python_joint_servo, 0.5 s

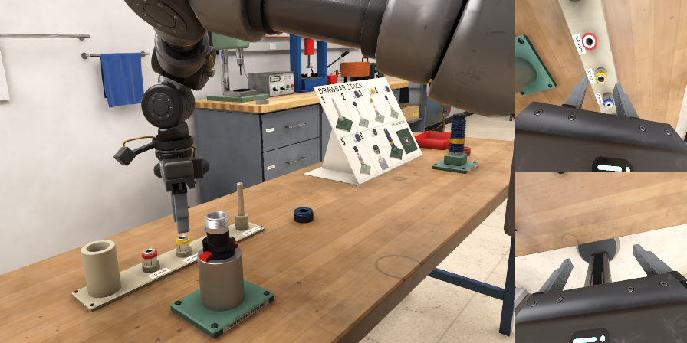R joints 151 18 -115 135 -45 38 -150, 330 -120 1072, 0 0 -100, 0 -100 0, 110. L joints 109 19 -129 76 -62 25 -153, 623 246 876, 0 0 -100, 86 -51 0, 46. Torso joints 650. Base. Camera 46 660 1154, 65 -71 -27, -74 -67 -4
right.servo_j([2.634, 0.312, -2.001, 2.353, -0.782, 0.667, -2.620])
right.gripper.move(0.110)
left.servo_j([1.908, 0.329, -2.251, 1.327, -1.091, 0.443, -2.676])
left.gripper.move(0.046)
torso.move(0.650)
base.move(0.000, 0.000, 0.000)

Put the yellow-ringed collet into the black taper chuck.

right.servo_j([2.633, 0.312, -2.002, 2.351, -0.783, 0.668, -2.621])
left.servo_j([1.881, 0.328, -2.254, 1.320, -1.073, 0.425, -2.674])
